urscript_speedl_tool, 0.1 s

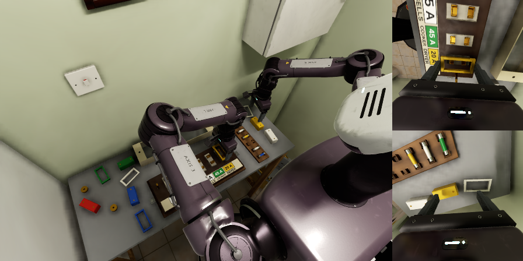R 325 817 685, 0 100 0, -28 0 96, 93. L 128 804 450, 0 100 0, -51 0 86, 81. Base. Camera 1734, 1 82 57, 100 -2 0

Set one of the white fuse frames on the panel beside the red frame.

speedl(in_tool([0.013, 0.121, 0.021, 0.02, -0.08, 0.12]), a=5) # right
rq_move(39) # right
speedl(in_tool([0.000, 0.000, 0.000, 0.00, 0.00, 0.00]), a=5) # left
rq_move(78) # left
set_base([0.000, 0.000, 0.00])
